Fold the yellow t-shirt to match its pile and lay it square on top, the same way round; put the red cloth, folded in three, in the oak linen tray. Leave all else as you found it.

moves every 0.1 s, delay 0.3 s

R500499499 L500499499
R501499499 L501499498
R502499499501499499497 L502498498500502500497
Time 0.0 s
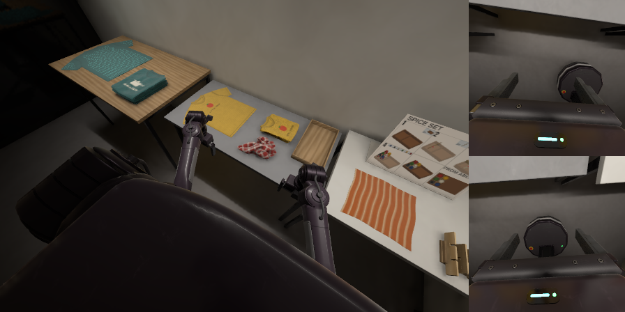C556 R561665308500600500584500446110e551617218 L458664371500600500584500446110e454617280 E533557

R505499498502497499500 L504498497501504500500
R507499498502495498494 L506497497501505500494
R510499499503494497500 L508497496501507500500
R513498500505492496495 L510496496502509501495
R516497499506490495500 L513495495503511501500
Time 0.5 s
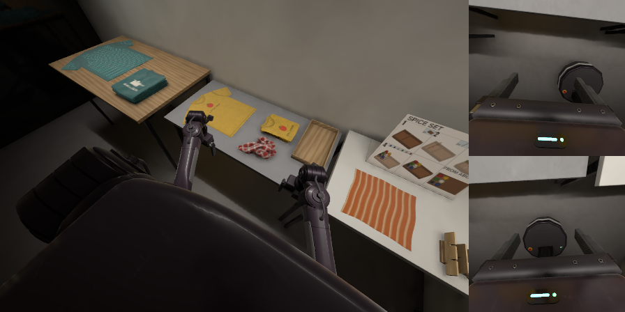C556 R562664308501600501586500448107e551617217 L458664371500600500583500444110e455617280 E533557

R517497498506489494494 L515494495503513500495
R519496498507488493500 L517494494503515500500
R520496499507486492494 L519494494503516501494
R519496498507485493500 L519493494503516501500
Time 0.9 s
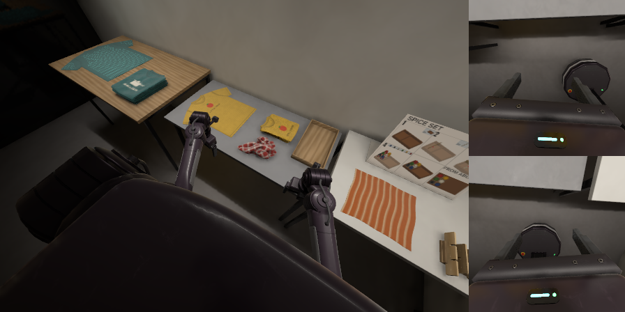C556 R568664308507599508591497459099e554617214 L463663369499600503574503433099e455617278 E533557

R519495497507485493495 L518493494503516500495
R518494495504485494500 L519494494503517500500
R517495494499484495495 L519494494503517501495
R515495494497483496500 L519493494503516501500
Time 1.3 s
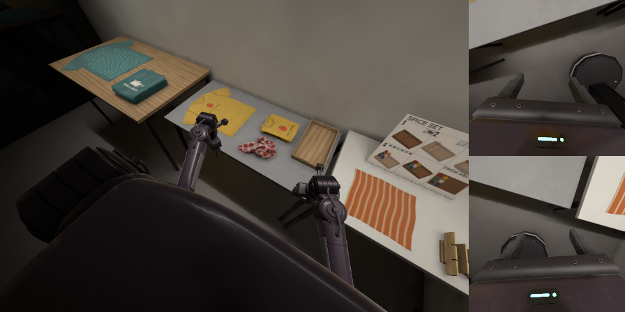C556 R576662308514597521597490478087e558617207 L471660368499600508556507417088e455618275 E533557

R515495494497483497494 L518494494503516500494
R515494493497483496500 L519494494503517500500
R515494493497484496495 L519493494503517500495
R515494492497484496500 L519493494503516500500
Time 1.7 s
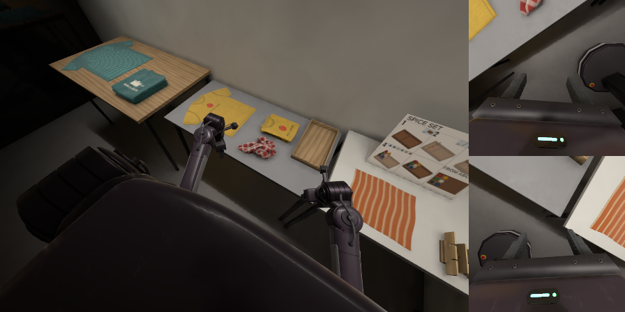C556 R583660307516595526599483500077e558617204 L478658366501599512536511407078e456618273 E533557

R515493493496483496495 L519494494503516501494
R515493493496483496500 L519494494503517501500
R514493493497483496495 L518494494503517500495
R514492492497483496500 L519493493503516500500
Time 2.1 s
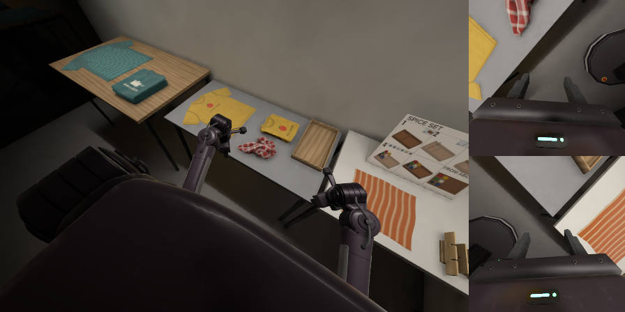C556 R591658304515596525593478529066e555618206 L488655364504599516508516402067e457618271 E533557

R514491492497483496495 L519493493503516500495
R513491492497484496500 L518494494503516500500
R512492493497485496497 L517494495503515501497
R510492494497487497500 L515495495503513501500
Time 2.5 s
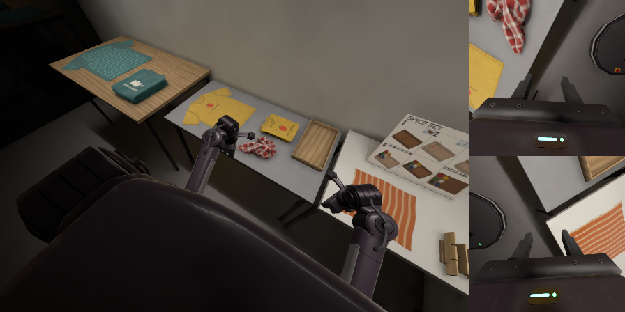C556 R597655301514596524580475554056e552618210 L497653361508598519482520404056e458618270 E533557

R508493494497488498500 L513495495502512500500
R507495495498490498500 L510496496501510500500
R505495496499493498497 L508496497501507500497
R503496496499495498500 L506497497501505500500
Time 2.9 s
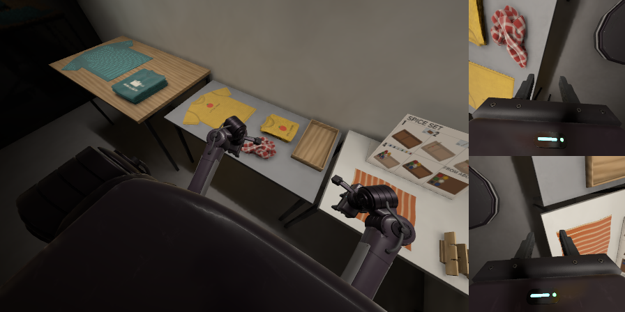C556 R603651298514596523563474573048e549617215 L504650359511597522460524412048e459618270 E533557

R502497497499497499500 L503498498501503500500
L501499499501502500500
hold
hold
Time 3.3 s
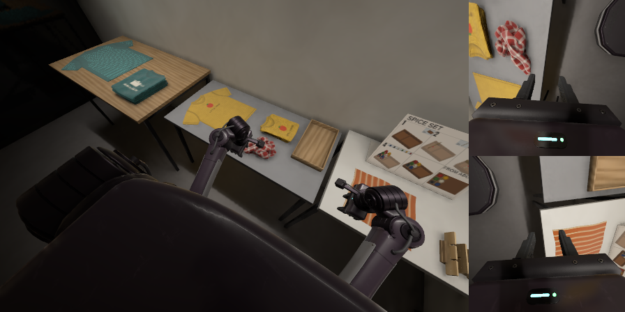C556 R605649297514596522553474581045e548617218 L508649358513597522449525418045e461618270 E533557

hold
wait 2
R499499498 L499499498
hold
hold
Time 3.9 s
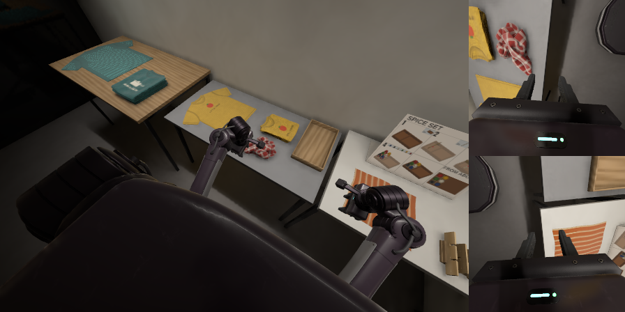C556 R606649296514597522552474581045e548617219 L509649358514597522448526419045e461618270 E533557

hold
R500499499 B501501500
B503505500
B506510500
B509516500
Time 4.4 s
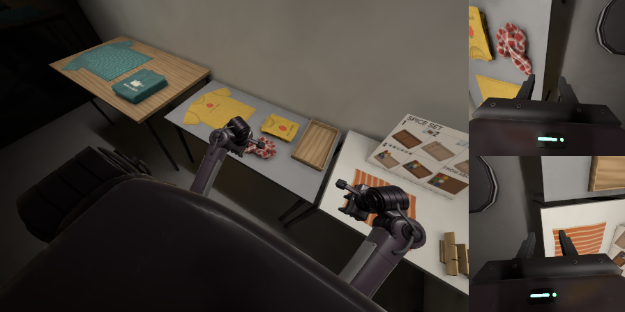C556 R606649296514597522552474581045e548617219 L509649358514597522448526419045e461618270 E533557

B512521500
L497500501 B514525500
B517529500
B520534500
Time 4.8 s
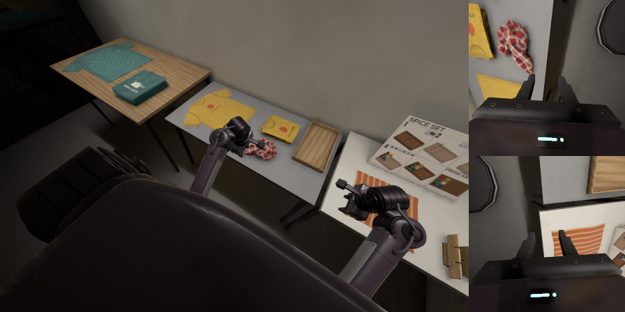C556 R606649297513597522552474581045e547617221 L509649358513597522448526419045e460618272 E533557

B522538500
B524542500
B526546500
B528549500
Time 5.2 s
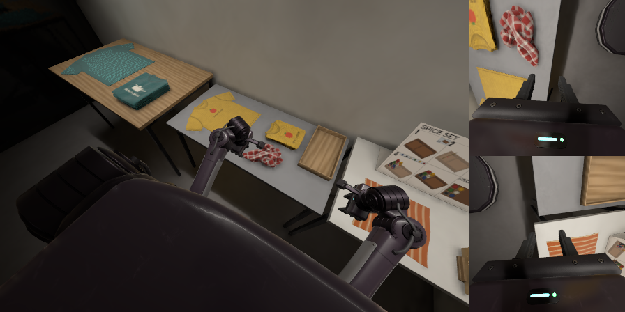C556 R606649297513597522552474581045e548617220 L509649358514597522448526419045e461618271 E533557

B530552500
B531554500
B532557500
B534559500
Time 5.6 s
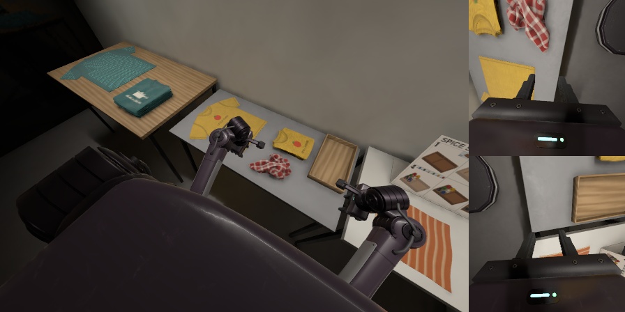C556 R606649296513597522552474581045e548617219 L509649358514597522448526419045e461618270 E533557

B535560500
B535561500
B536562500
B536562500
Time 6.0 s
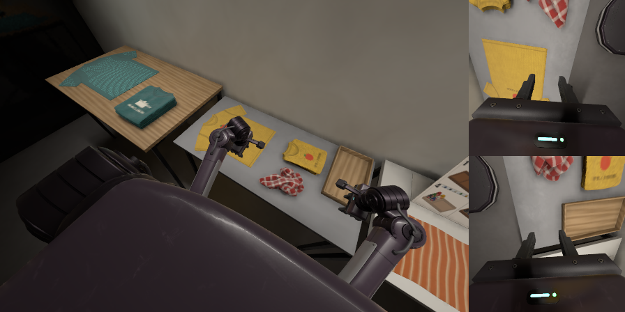C556 R606649296514597522552474581045e548617219 L509649358514597522448526419045e461618270 E533557

B535561501
B535561501
B535561500
B534559499
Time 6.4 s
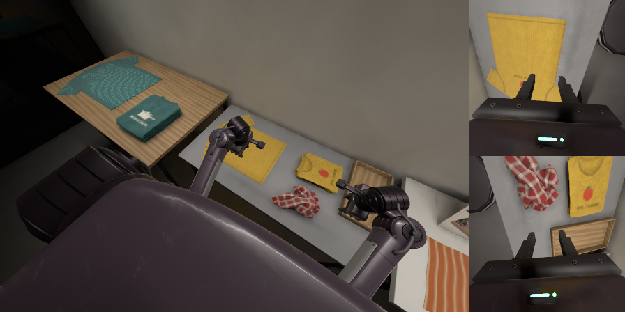C556 R606649296514597522552474581045e546617223 L509649358514597522448526419045e459618273 E533557

B533557500
B532555500
B530552500
B528549500
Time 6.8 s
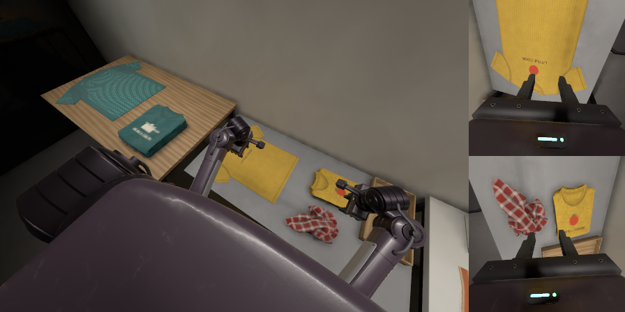C556 R606649296514597522552474581045e548617219 L509649357514597522448526419045e461618269 E533557

B527547500
B525543500
B522539500
B520535500
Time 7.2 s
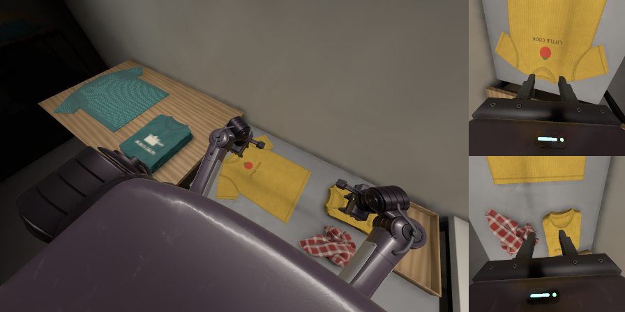C556 R606649296514597522552474581045e548617218 L509649357514597522448526419045e461618269 E533557

B518530500
B515525500
B512521500
B509517500
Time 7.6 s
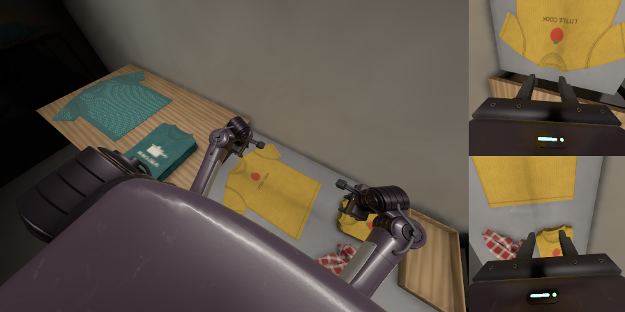C556 R606649296514597522552474581045e548617218 L509649357514597522448526419045e462618269 E533557

B507512500
B504506500
hold
hold
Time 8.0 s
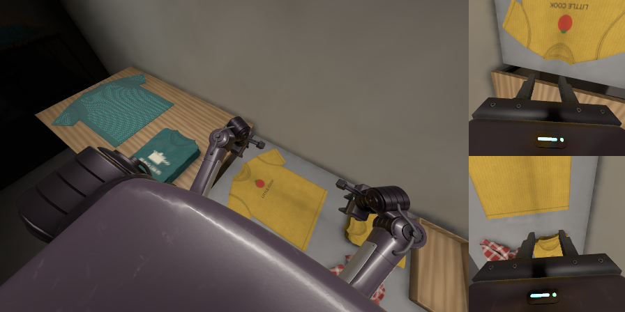C556 R606649296514597522552474581045e548617218 L509649357514597522448526419045e461618269 E533557

hold
hold
hold
hold
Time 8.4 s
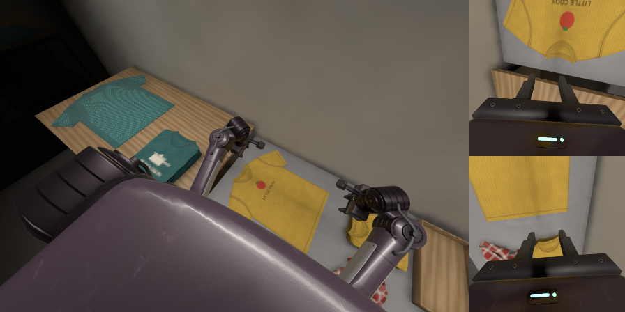C556 R606649296514597522552474581045e548617219 L509649357514597522448526419045e461618269 E533557

R499502499 L499502499
R500508498e502509501 L500508498e500509502
R500515498e501517502 L500515498e502518502
R499521499e502521501 L499521499e501521502
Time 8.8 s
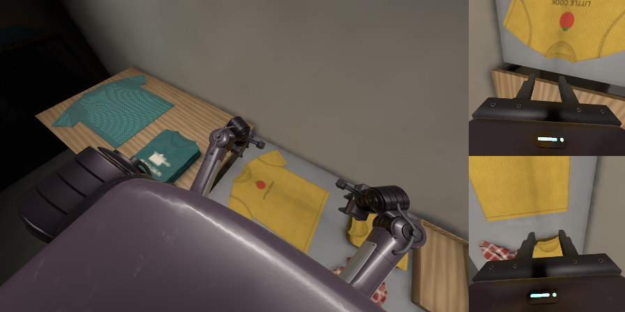C556 R606649296514597522552474581045e548617219 L509649358514597522448526419045e461618270 E533557

R499525500e505521497 L500525500e497520502
R500523500e504520498 L499523500e498520502
R499521499e503520500 L499520499e500520502
R499519499e502520501 L500519499e500520502
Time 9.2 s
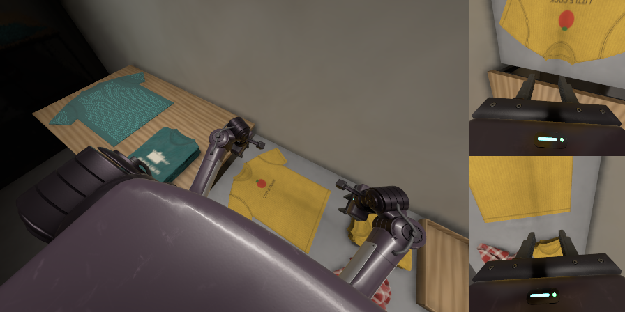C556 R606650296514597522552474581045e548617219 L509649358514597522448526419045e461618270 E533557

R500518498e501520501 L500519499e501520502
R500519499e501520501 L499519499e501520502
R499520499e502520501 L499519499e501520501
R499519499e502520501 L500519499e500520502
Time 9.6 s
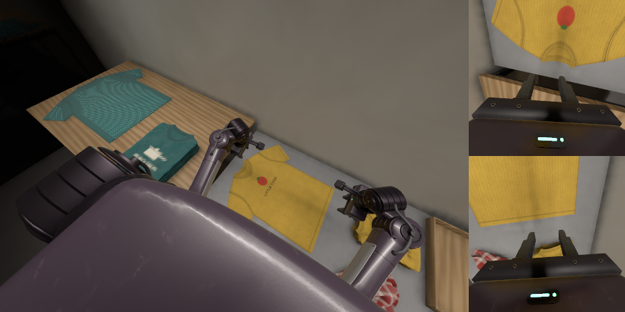C556 R606651296514597522552474581045e549617218 L509651358514597522448526419045e460618270 E533557

R499518499e501520501 L500518499e501520502
R499516499e500520504 L499516499e503520502
R500511499e498517506 L499511499e505518501
Re499509504
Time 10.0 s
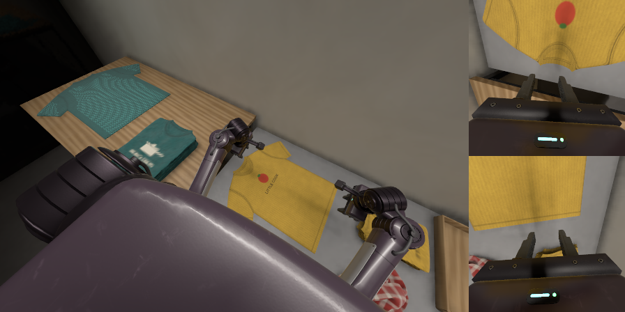C556 R606651296514597522552474581045e549617218 L509651358514597522448526419045e460618270 E533557

hold
R499499499
hold
hold
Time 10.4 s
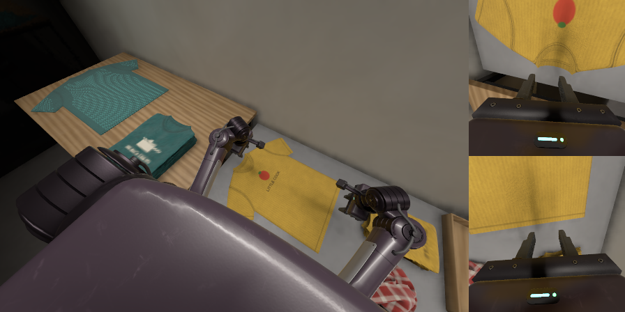C556 R606649296513597522552474581045e548617219 L509648357514597522448526419045e462618270 E533557

E498500
E481502
E452506
E419511
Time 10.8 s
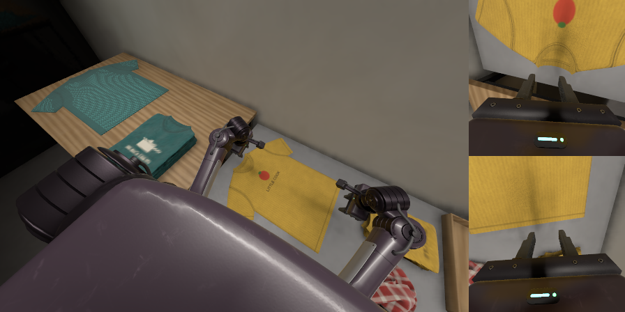C556 R606649296514597522552474581045e548617219 L509649358514597522448526419045e461618270 E533557

E395514
E387514
E399513
E428509
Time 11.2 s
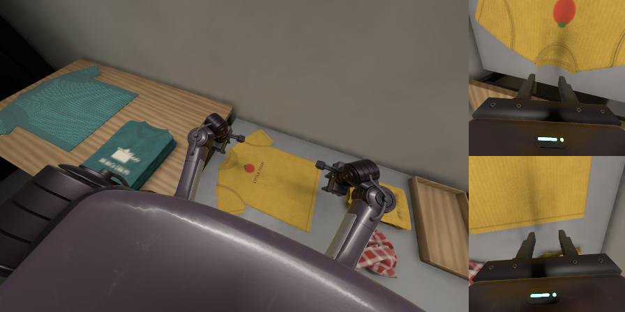C558 R589648320508597524532474591045e550616231 L480648357508597525468526409045e454617261 E520559

hold
hold
hold
hold
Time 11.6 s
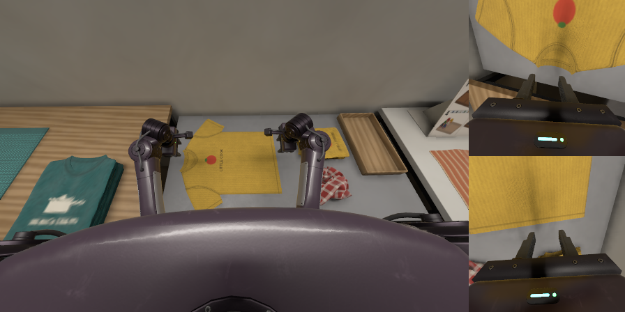C561 R547648349498597526493474596045e547616253 L432647340498597526507526404045e447616242 E496562

hold
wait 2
R500501502499500500500 L501501503
R499503506 L502502507499500500500
R499506511498500500500 L503505513497500500500
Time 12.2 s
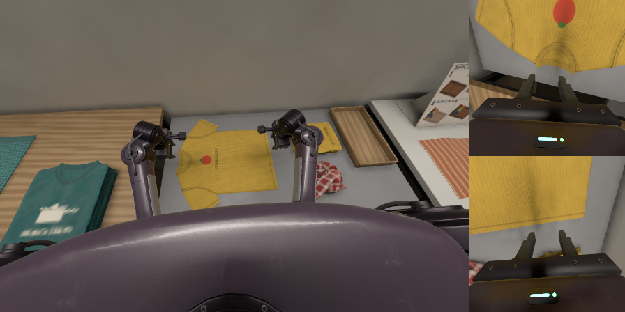C561 R543647351497597526490474596045e546616255 L429647338497597526510526404045e447616240 E494562

R499509516496500499500 L504508518495500499500
R498512519495501499500 L505511522495501499500
R498514520494501500500 L505514523495501500500
R498515518494500500500 L504516521494500500500
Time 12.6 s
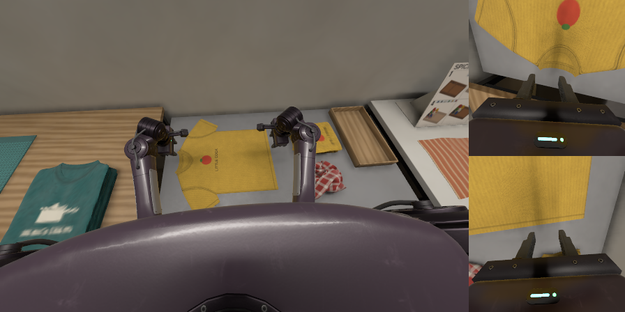C561 R543650355497597523490477597045e547615258 L430649343497597523510523403045e445616244 E494562

R498516517495500499500 L503516519494500499500
R498518515495500499500 L502517517495500499500
R499518513494500500500 L502519516495501499500
R499519512495501500500 L501520514495501499500
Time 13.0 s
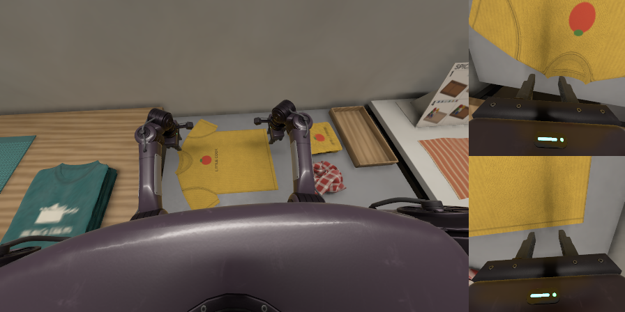C561 R541657364498599513490487599045e551612270 L431656353498599513510513401045e441613256 E494562

R498520511496501500500 L500520512495500500500
R499519508496500499500 L499520509496500500500
R500517505497500499500 L499518506498500500500
R500512502 L499513503499500500500
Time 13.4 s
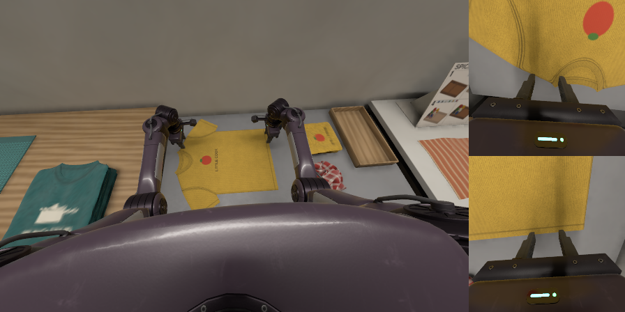C561 R541666370499600504491495599045e554608280 L432666360500600504509504400045e437608267 E494562

R500506501500500500500 L500507501499500500500
R500502500 L500502499
hold
hold
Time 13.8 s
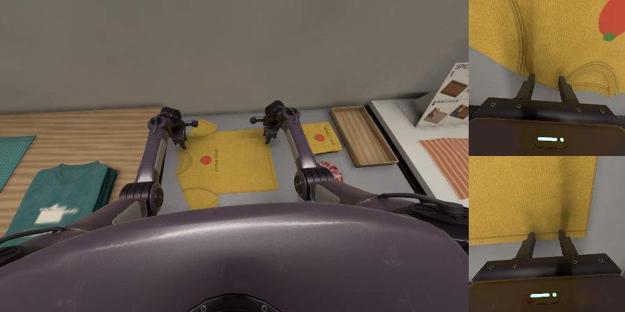C561 R541673372500600500491500600045e556604286 L431673363500600500509500400045e435604274 E494562

L500499499
hold
R500500499 L500500499
L500502499
R500500499 L500502499
R500500498 L500502499
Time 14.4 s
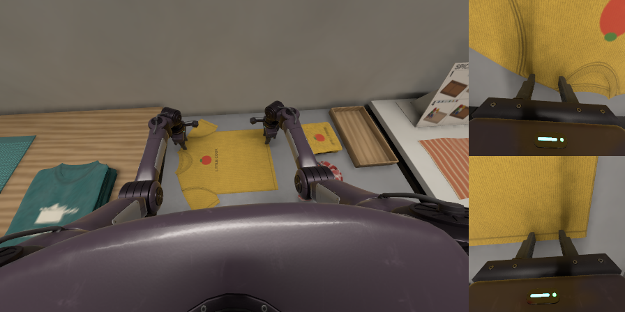C561 R541673373500600500491500600045e557603287 L431673363500600500509500400045e434603275 E494562

R500500498 L500502499
R500501498 L500502498
L500502498
R500500499 L500502499
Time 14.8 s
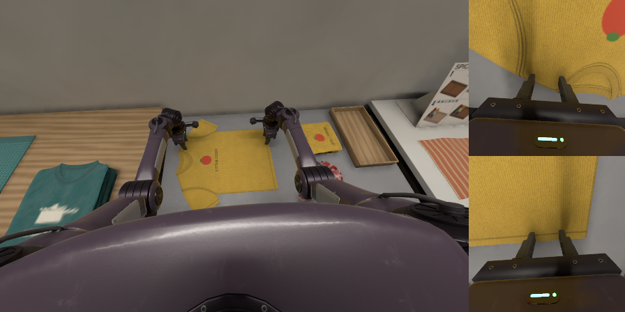C561 R541674373500600501491500600045e557603287 L431675363500600500509500400045e434603275 E494562

L501502499
R500500499500500500494 L501502499500500500494
R500501499 L500502498
hold
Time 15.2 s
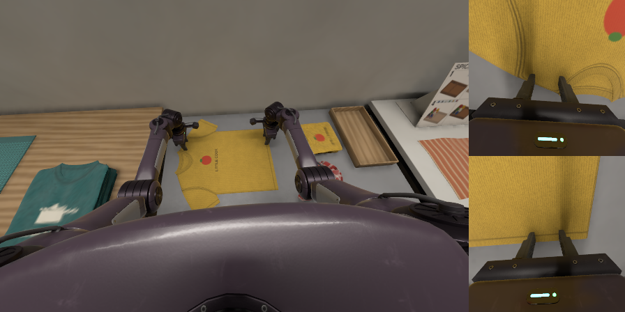C561 R541675373500600500491500600045e557603287 L431676363500600500509500400045e434603275 E494562

hold
R500500499
R499501499
R499500499500500500494 L500503498500500499494
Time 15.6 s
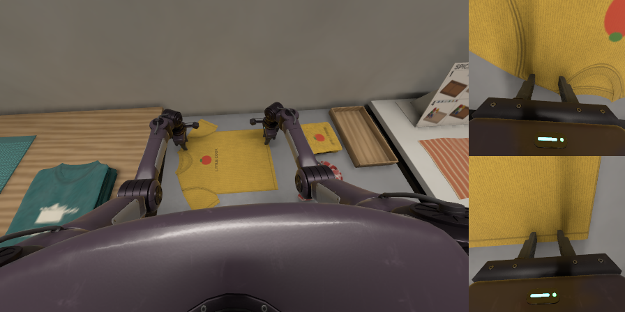C561 R541675373500600500491500600039e557603288 L431676363500600500509500400045e434602276 E494562

R500500499
L500502498
R500501499
R500501499500500500495 L501502498500500500494
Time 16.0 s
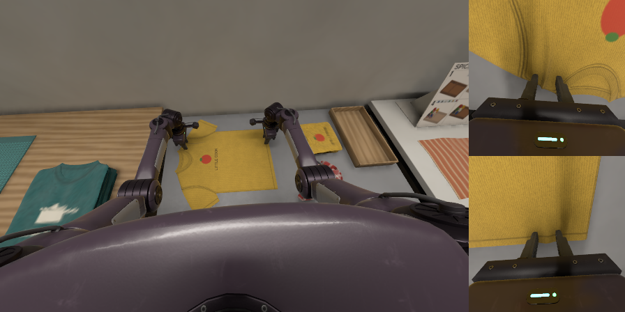C561 R540676373500600500491500600033e557603288 L431676364500600500509500400034e434602276 E494562

R500501499
hold
R500502498
R500502498500500500494 L500502498500500500494
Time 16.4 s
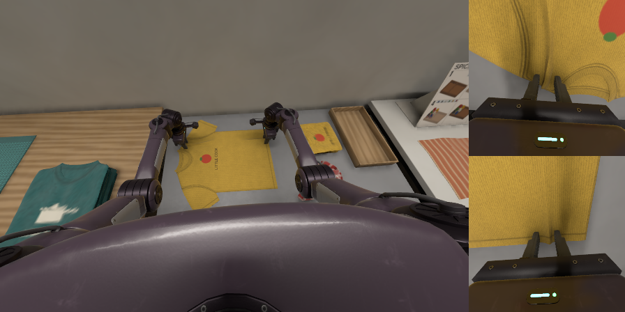C561 R540676373500600500491500600028e557603288 L431676364500600500509500400028e434602276 E494562

hold
hold
hold
R500502498499500500494 L500502498500500500494
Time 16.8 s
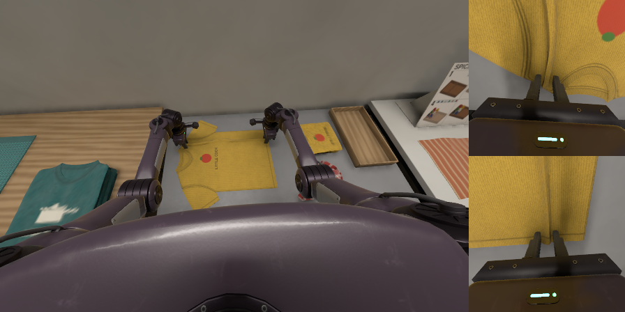C561 R540676373500600501491500600022e557603288 L431676364500600500509500400022e434602276 E494562

hold
R500502499500500500494 L500502499500500500494
hold
R500502498500500500497 L500502498500500501497
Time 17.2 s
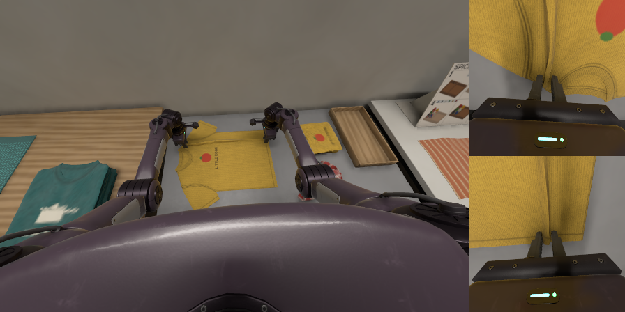C561 R540676373500600500491500600017e557603289 L431676364500600500509500400016e434602276 E494562

hold
R500502498500500500497
hold
hold
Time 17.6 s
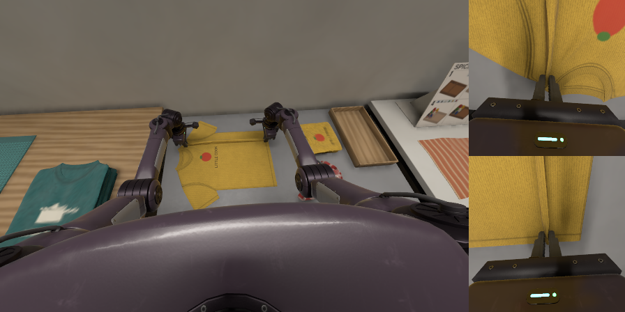C561 R540676373500600500491500600007e557603289 L431676364500600500509500400006e434602276 E494562

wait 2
R500502498500500500490
L500501498
hold
R500503498 L500502498500500500495
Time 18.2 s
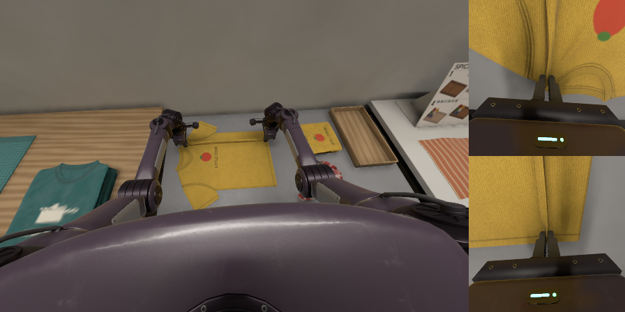C561 R540676373500600500491500600004e557603289 L431676364500600500509500400006e434603276 E494562

hold
R500502498
hold
hold
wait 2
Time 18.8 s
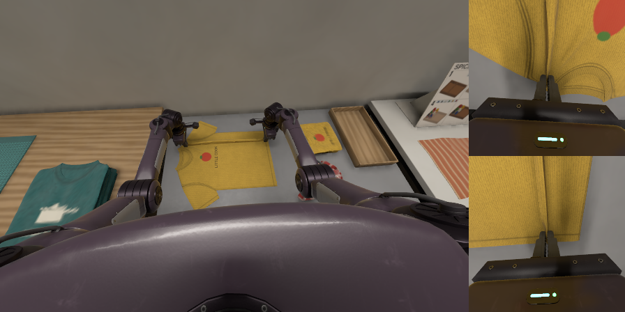C561 R540676374500600501491499600003e557603289 L431676364500600501509501400003e434603276 E494562

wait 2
Re495502498
Re491504495
Re491503495
R500503498500500500500e492502497
Re492502498
hold
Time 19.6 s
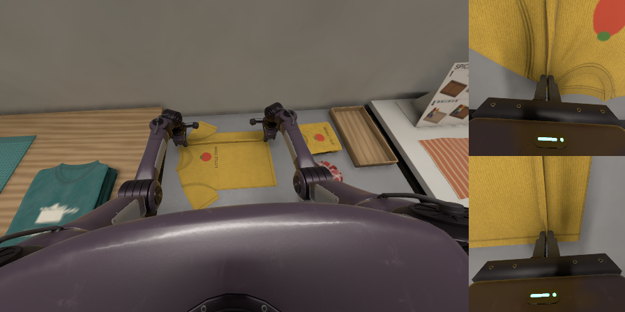C561 R540676373500600500491500600003e555604287 L431676364500600501509501400003e434603276 E494562

R500501497e495500499 L500501498
R500499497e496501498 L500499497
R501495496 L500494496
R502490495501500500500 L500489495501500499500
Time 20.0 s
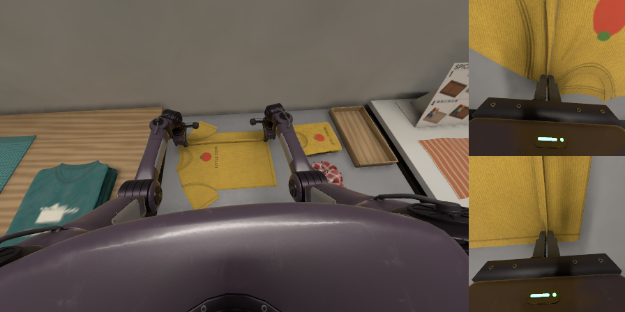C561 R541676374500600501491499600003e552605285 L431676364500600501509501400003e434603276 E494562

R502484493 L501485493
R501481492502500501500 L501481492502500500500
R501479490503500501500 L500478489503500501500
R501477487504500500500 L500477487504500500500
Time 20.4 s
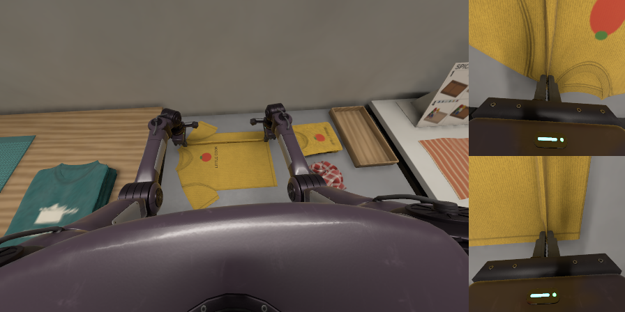C561 R541674372500600501491499600003e552607281 L431674362500600501509501400003e434604273 E494562

R501476484505501500500 L501476485504501500500
R501476483505500501500 L501476483504500501500
R502477482504500501500 L501477481505500501500
R502478481504500500500 L501478481505500500500
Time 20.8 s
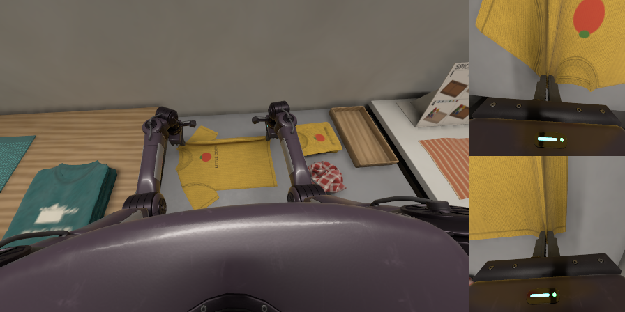C561 R541665368499600506491494599003e552611274 L431665358500600506509506401003e437608266 E494562

R502478480505500500500 L501478481504500500500
R501479480505500500500 L502479480504500501500
R502480480505500500500 L502480479505500501500
R502481479505500501500 L502480479505500501500
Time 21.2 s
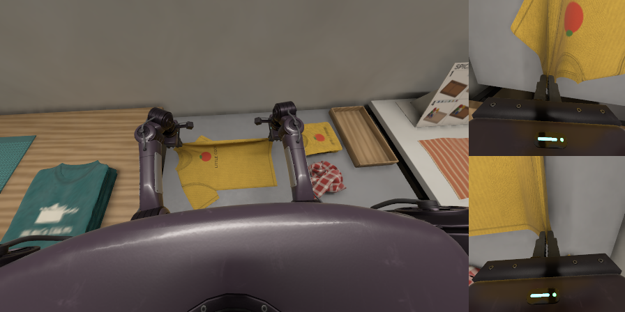C561 R542654360498599513491487599003e551614264 L432654351499599513509513401003e442613256 E494562

R501481479504500501500 L501481479504500500500
R501481479504500500500 L501482479504500500500
R502482479505500500500 L502482478505500501500
R502483477505500501500 L501482477505500501500e506501475
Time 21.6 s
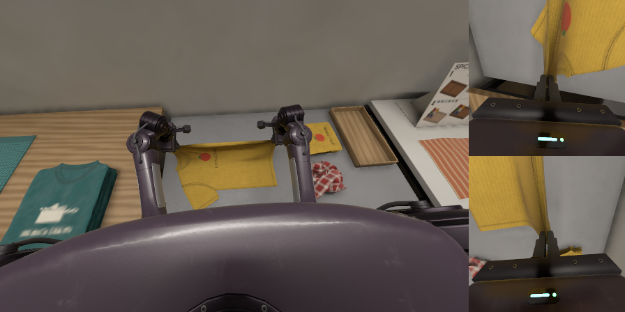C561 R543645351497598521492479597003e551616253 L433645342498598521508521403003e448615247 E494562

R502482476505500501500 L501483477505500500500e502501473
R502483476505500500500 L502483477505500500500e502500473
R502486479504500500500 L501485478504500501500e502499476
R502488482503500500500 L501488481503500501500e501498479
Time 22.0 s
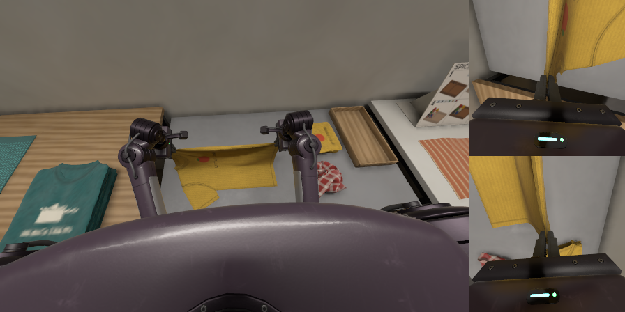C561 R544637342496596528492472596003e550617242 L433637332497596528508528404003e454616237 E494562

R501490485503500500500 L501491485503500500500e499498482
R501492488e504497486 L501492488503500500500e499499485
R501495491502500500500 L500494491e498499489
R500497494 L500497494e496500493
